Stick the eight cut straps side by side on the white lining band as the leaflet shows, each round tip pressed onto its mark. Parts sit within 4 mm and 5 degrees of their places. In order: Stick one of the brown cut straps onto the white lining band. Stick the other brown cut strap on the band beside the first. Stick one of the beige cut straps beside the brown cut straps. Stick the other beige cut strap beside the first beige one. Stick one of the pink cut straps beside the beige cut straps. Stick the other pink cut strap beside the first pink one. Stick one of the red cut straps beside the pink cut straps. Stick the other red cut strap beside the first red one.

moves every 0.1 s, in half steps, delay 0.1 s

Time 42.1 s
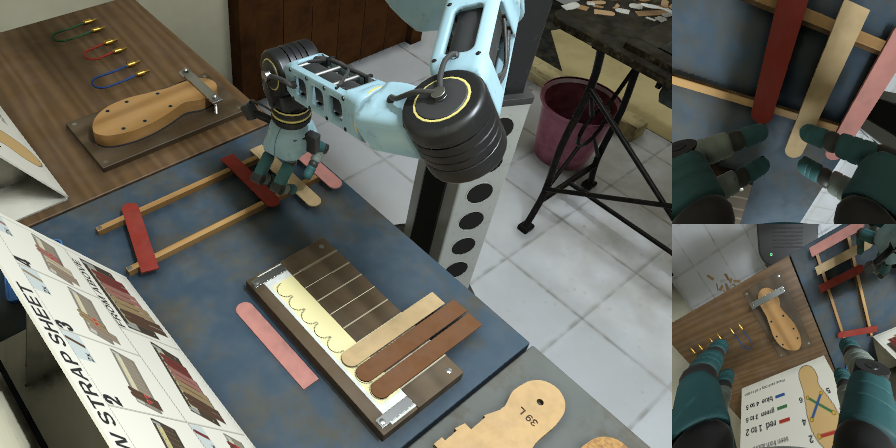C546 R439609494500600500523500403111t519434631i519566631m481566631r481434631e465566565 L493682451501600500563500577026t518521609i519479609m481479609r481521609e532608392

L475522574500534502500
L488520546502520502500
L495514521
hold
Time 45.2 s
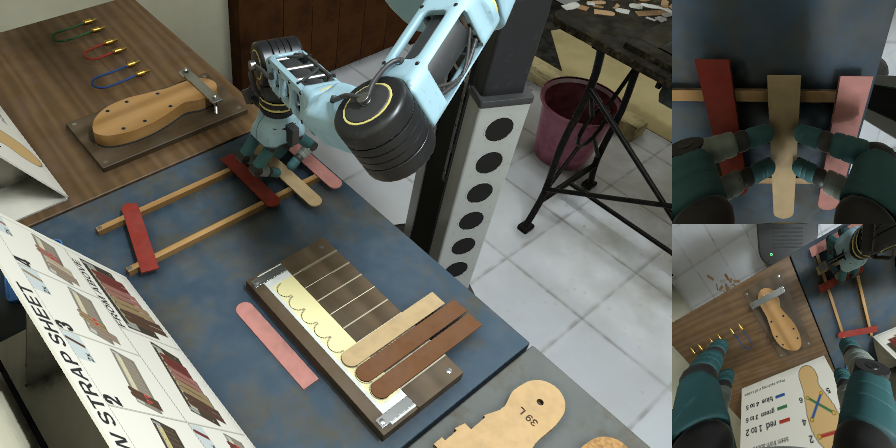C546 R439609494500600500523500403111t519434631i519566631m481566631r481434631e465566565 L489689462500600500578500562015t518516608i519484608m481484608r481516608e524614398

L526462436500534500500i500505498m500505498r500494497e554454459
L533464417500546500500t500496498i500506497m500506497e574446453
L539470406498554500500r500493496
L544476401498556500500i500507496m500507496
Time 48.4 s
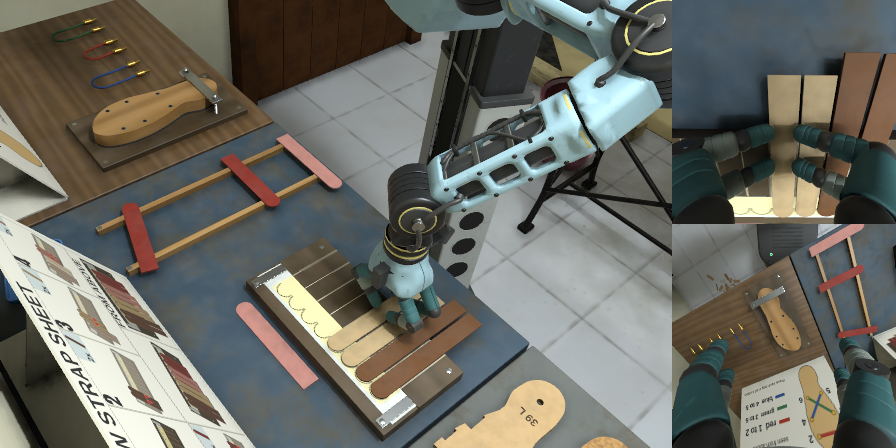C546 R439609494500600500523500403111t519434631i519566631m481566631r481434631e465566565 L534688389500600500563500422015t519515608i519484608m481484608r481515608e591582395

hold
Lt500498498i500505497m500505497r500496497
Lt500500499i500499500m500499500r500500499
L491494494t500502500i500498500r500502500
L472488479502500498500t500501500
L456484459503500497500i500499500m500499500
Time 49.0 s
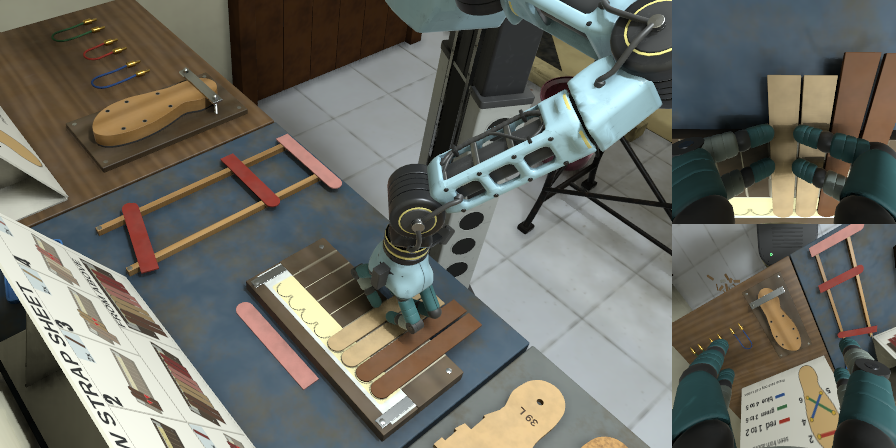C546 R439609494500600500523500403111t519434631i519566631m481566631r481434631e465566565 L534688388500600500563500422015t519516607i519484608m481484608r481515608e591582394

L446486439503500495500t500501501r500501501
L446490431503500495500r500501501
L447494433503500497500t500501501i500500501m500499501
L458498450
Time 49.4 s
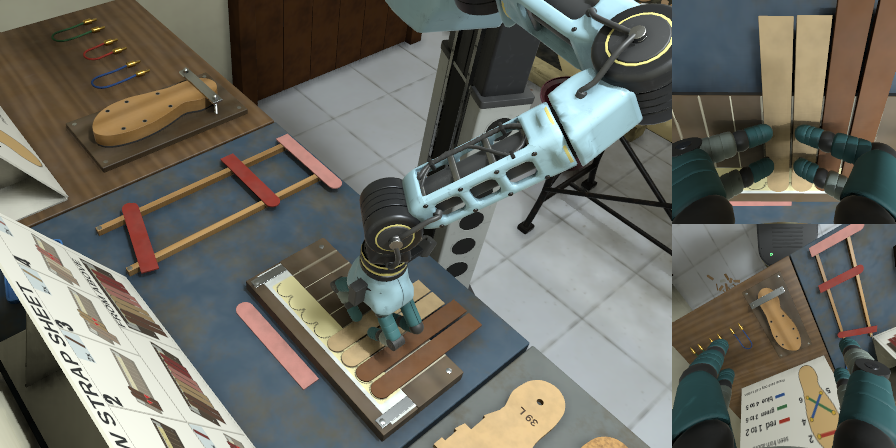C546 R439609494500600500523500403111t519434631i519566631m481566631r481434631e465566565 L526686379503600502562500422018t519517608i519482608m481483608r481517608e585585391

L475504472500500498500
L490510490
L500518500
L502518502t500501500
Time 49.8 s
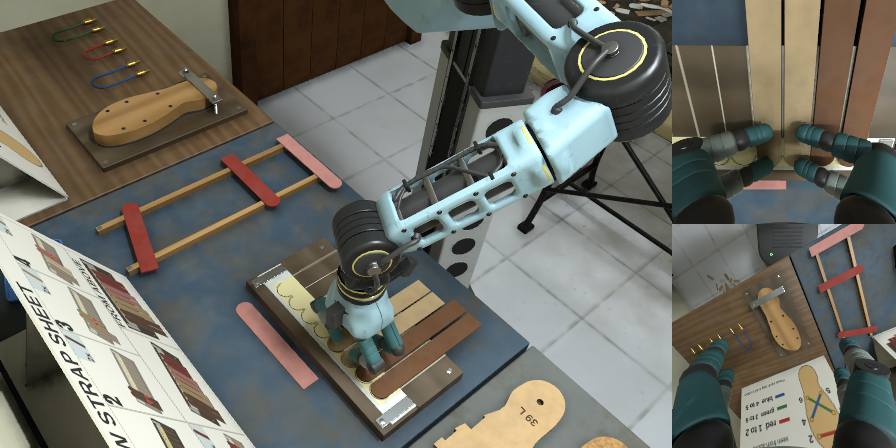C546 R439609494500600500523500403111t519434631i519566631m481566631r481434631e465566565 L520687373504600504562500422018t519517609i519482609m481482609r481517609e579588388

hold
hold
L504510501i500499500m500498502r500501502
Lr500502503
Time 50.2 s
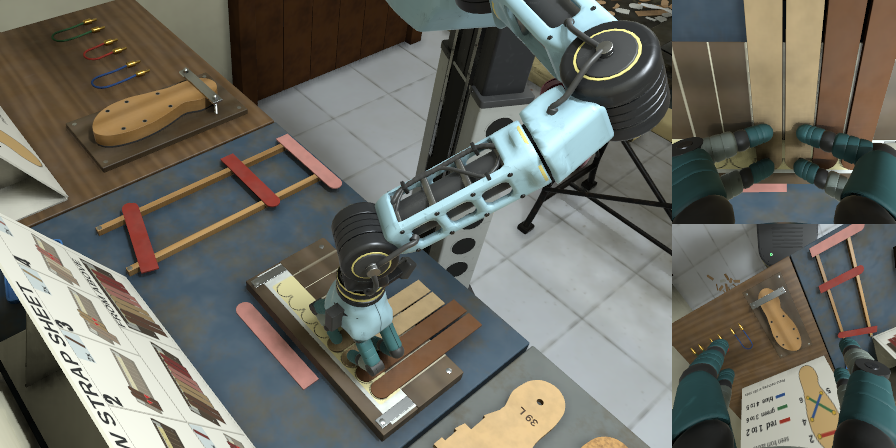C546 R440609494500600500523500403111t519434631i519566631m481566631r481434631e465566565 L520688373504600503562500422019t519518609i519483609m481483607r481517607e578589388

Lt500500501m500498503
L504508501t500503501i500496501m500494503r500506503
L504496501t500504501i500495501m500493504r500507504
L503482503t500505501i500495501
L497472512500494500500m500493504r500507504
L490468526500486500500t500501500i500499500m500496502r500504502
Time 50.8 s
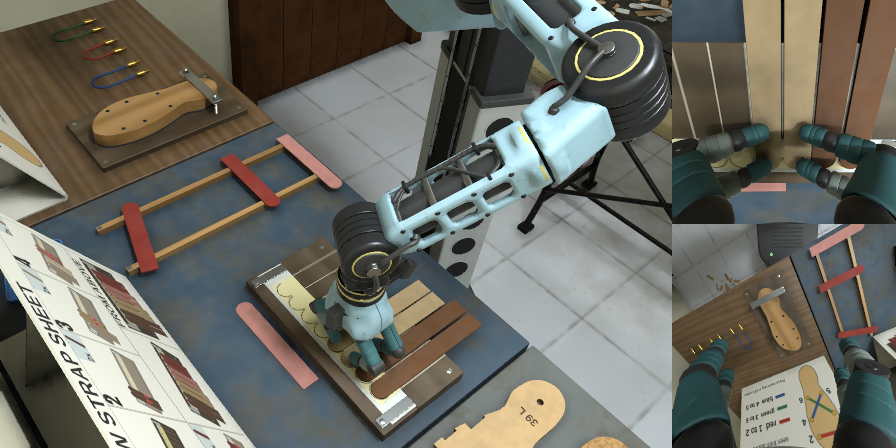C546 R439609494500600500523500403111t519434631i519566631m481566631r481434631e465566565 L520687373504600503562500422026t519521609i519479609m481479609r481521609e579588388

L478468554498472500500t500499500i500501500m500501499r500499499
L465472582498460500500
L453478610498446500500m500503498r500497498
L449482630498436500500
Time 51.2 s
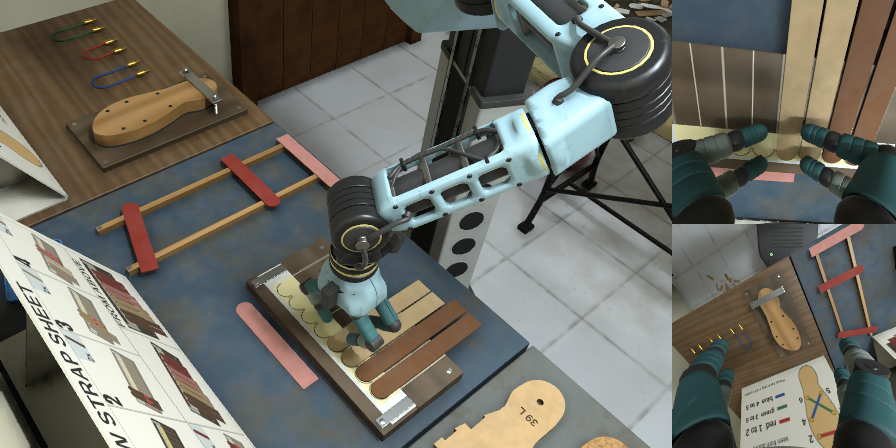C546 R439609494500600500523500403111t519434631i519566631m481566631r481434631e465566565 L517682380504600502572499431027t519522609i519478609m481477610r481523610e580587389

L449486644498428500500
L454490652498426502500
L459494655498426502500
L467496659498428502500
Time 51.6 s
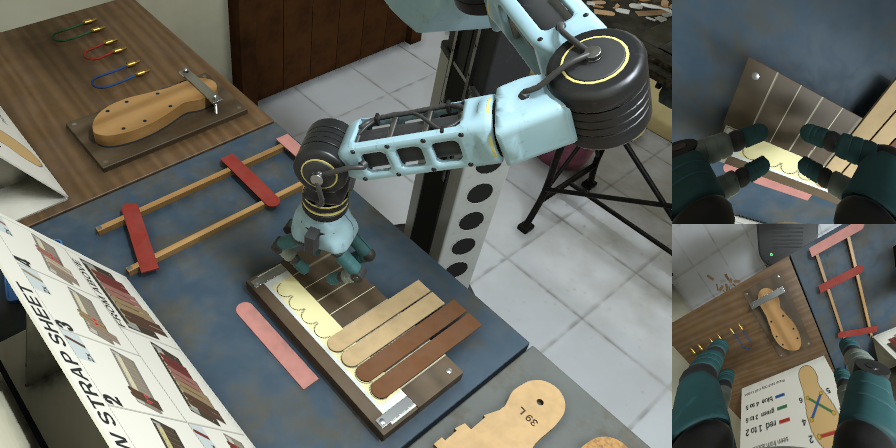C546 R439609494500600500523500403111t519434631i519566631m481566631r481434631e465566565 L508680402503600501593498464026t519521609i519479609m481479609r481521609e573590387

L471500657500428502500e401538492
L477502659500430502500
L483504658500430502500
L489506661500432502500
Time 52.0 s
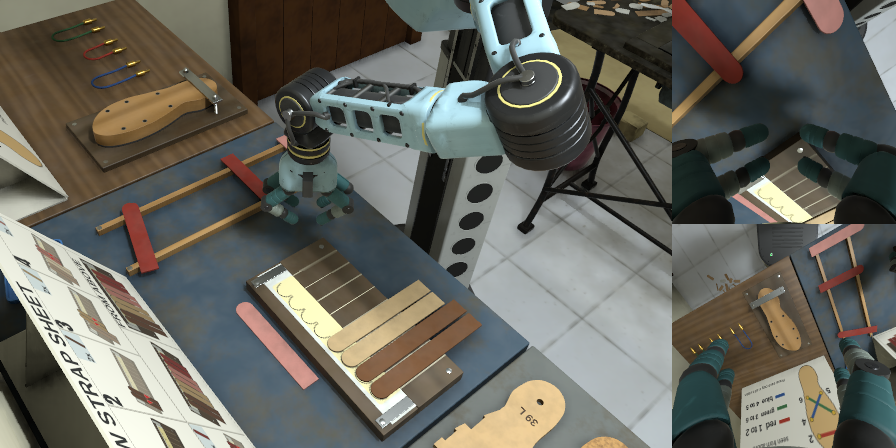C546 R439609494500600500523500403111t519434631i519566631m481566631r481434631e465566565 L502680428502600501600498505026t519521609i519479609m481479609r481521609e557597385

L493510662500432502500
L498514657499436504500e366570558
L500518639500444502500
L503520613500454502500
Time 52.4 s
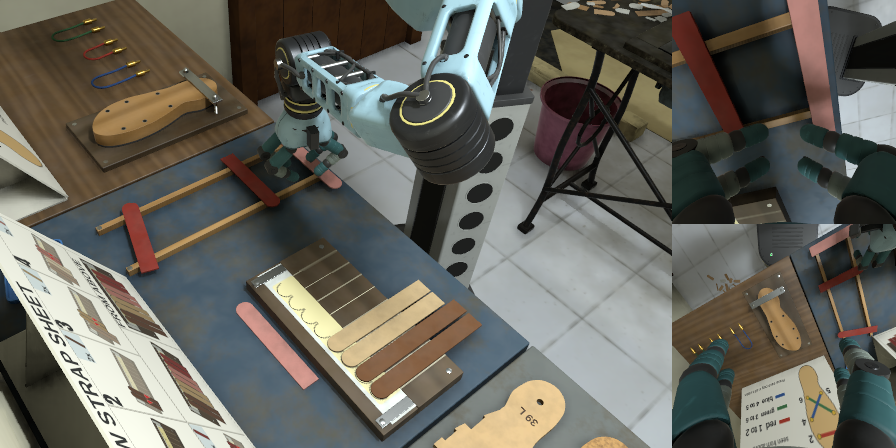C546 R439609494500600500523500403111t519434631i519566631m481566631r481434631e465566565 L500682458501600499589500546026t519521609i519479609m481479609r481521609e530610394

L505520579502468502500
L504518548502480502500
L503512525
hold
